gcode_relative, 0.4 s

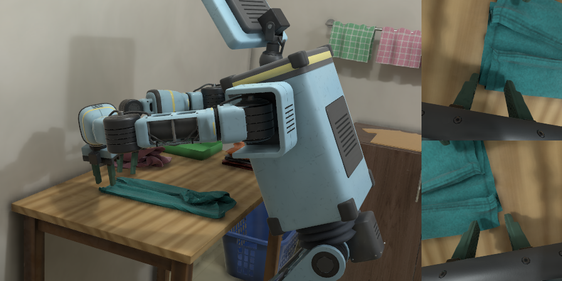R 586 -10 838, -8 19 -98, 100 0 -8, 42. L 579 126 840, -9 -19 -98, -100 0 9, 43. Base. Camera -384 1580 1461, 37 -89 -26, -91 -41 8

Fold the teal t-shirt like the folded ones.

T1 G91 G1 X0.2 Y0.5 Z-3.6
T2 G91 G1 X0.0 Y0.0 Z-3.1
